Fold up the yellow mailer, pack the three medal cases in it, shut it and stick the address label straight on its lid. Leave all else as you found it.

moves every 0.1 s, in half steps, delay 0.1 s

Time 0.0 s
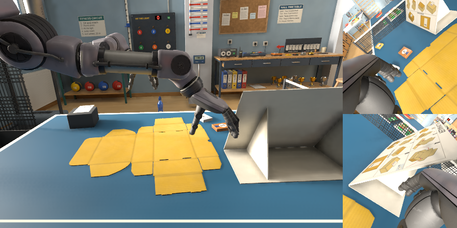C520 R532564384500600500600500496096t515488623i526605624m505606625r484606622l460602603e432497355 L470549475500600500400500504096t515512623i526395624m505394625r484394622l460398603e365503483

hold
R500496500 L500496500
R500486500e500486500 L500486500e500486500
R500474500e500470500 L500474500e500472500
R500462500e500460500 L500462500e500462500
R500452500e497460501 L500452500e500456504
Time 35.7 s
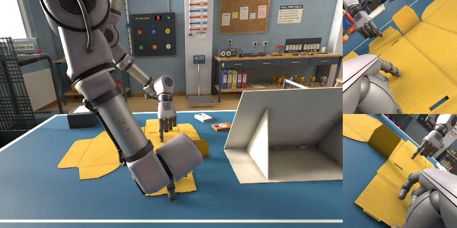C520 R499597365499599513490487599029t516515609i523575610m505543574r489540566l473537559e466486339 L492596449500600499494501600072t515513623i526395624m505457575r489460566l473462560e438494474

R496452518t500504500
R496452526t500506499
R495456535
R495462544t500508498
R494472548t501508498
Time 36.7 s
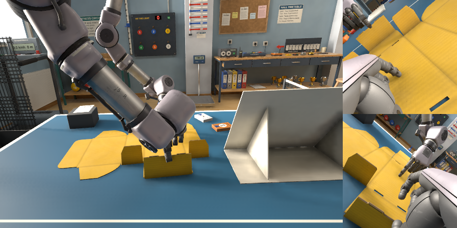C520 R497580383499599513490487599020t516525606i523575610m505543574r489540566l473537559e453478337 L492596448500600499494501600073t515514623i526395624m505457575r489460566l473462560e438494474

R495524523500500500500t499496502
R498530496496500500500t499493503
R500530484494500499500t499494502
R500528484493500500500t500496501
R498530487491500499500t500497501
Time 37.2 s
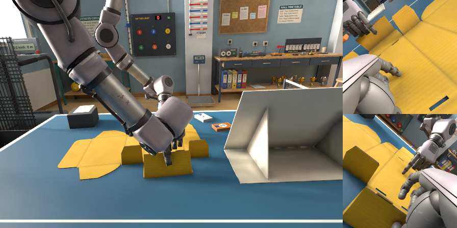C520 R497587385499600510490490599025t515519609i523575610m505543574r489540566l473537559e454482343 L492596449500600499494501600072t515513623i526394624m505457575r489460566l473462560e438494474

R499532490489500498500 Lt504485504
R498534492489500498500
R500530496489500498500
R498504503493500500500t501500499
R497476510t501501499
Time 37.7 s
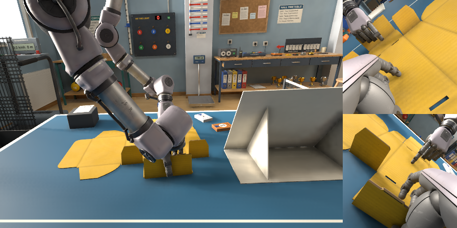C520 R497595383500600501490499599028t515517609i523575610m505543574r489540566l473537559e456485345 L492596449500600499494501600072t515513623i526394624m505457575r489460566l473462560e438494474

R497456517
R497446524
R496444530504502500500t500502499
R495448539509502501500t500503499
R494454548513500501500t500504499
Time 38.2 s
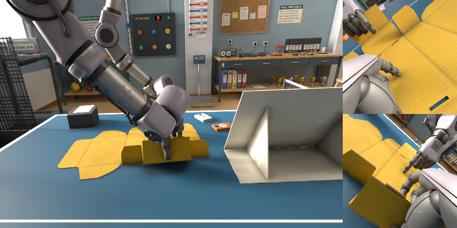C520 R496582388500600502490498600029t516515609i523575610m505543574r489540566l473537560e450480343 L492596449500600499494501600072t515513623i526395624m505457575r489460566l473462560e438494474

R493462554515500502500
R493470561513500501500t500505499
R494478555511502502500t500506499
R499490506508502502500l500500501 Lt504484504
R503496448t500506499
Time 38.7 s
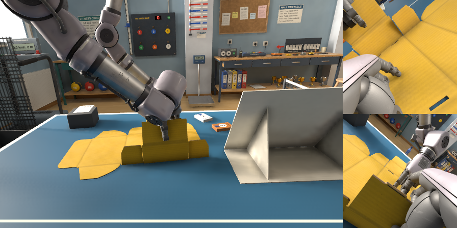C520 R495574402499599511491489599028t516516608i523575610m505543574r489540566l473538559e445479349 L492596449500600499494501600072t515513623i526394624m505457575r489460566l473462560e438494474

R506490417
R507476420
R507446443t500501500
R505426477498500499500t500497501
R509440531491498499500
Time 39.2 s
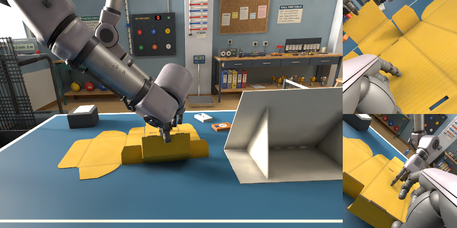C520 R497565385499599512491488599023t516521608i523575610m505543574r489540566l473538560e448472332 L492596449500600499494501600072t515512623i526394624m505457575r489460566l473462560e438494474

R513466567487500499500l500500499
R512486554
R505496519496500500500
hold
hold
